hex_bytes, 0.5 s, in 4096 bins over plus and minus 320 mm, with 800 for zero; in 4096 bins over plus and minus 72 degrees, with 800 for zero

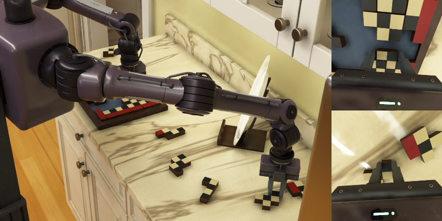R 333 1074 1173, 0 100 0, 98 0 -20, 22. L -131 1063 1714, 0 100 -1, 88 1 47, 53. Base. Camera 1096, 0 55 83, 100 0 0

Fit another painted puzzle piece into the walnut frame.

7817866AB800801845E4E8C87C76E97F67FD806745800800800
